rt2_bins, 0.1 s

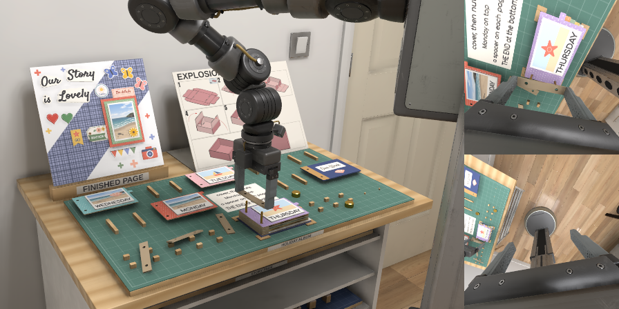R 305 -86 1318, 0 0 -100, 0 -100 0, 110. L 197 444 933, 0 0 -100, -57 -82 0, 94. Base. Camera -842 189 1448, 89 27 -37, 30 -95 3

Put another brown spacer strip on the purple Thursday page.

0 128 128 128 128 128 128 0 127 128 126 129 128 126 51 128 128 128
